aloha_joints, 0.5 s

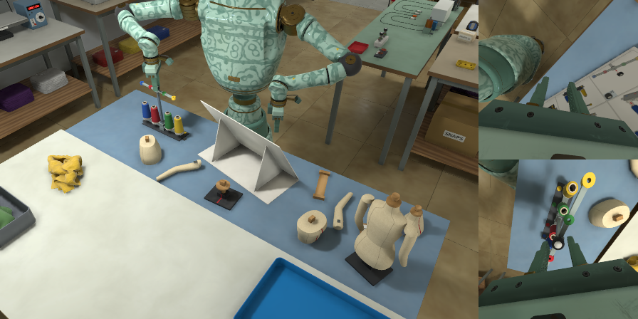R joints 77 74 -83 132 110 -102 160, 345 -307 250, 0 0 -100, 94 33 0, 35. L joints 58 65 -90 132 80 -90 -156, 295 261 132, 0 0 -100, 96 27 0, 37. Torso joints 337. Base. Camera 1631 592 1135, -70 -27 -66, -36 93 0
[1.008, 1.142, -1.563, 2.304, 1.403, -1.579, -2.725, 0.33, 1.336, 1.299, -1.441, 2.308, 1.915, -1.782, 2.799, 0.32, 0.337, 0.000, 0.000, 0.000]

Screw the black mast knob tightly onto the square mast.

[1.008, 1.142, -1.563, 2.305, 1.403, -1.579, -2.725, 0.33, 1.279, 1.295, -1.379, 2.310, 1.918, -1.808, 1.910, 0.32, 0.337, 0.000, 0.000, 0.000]
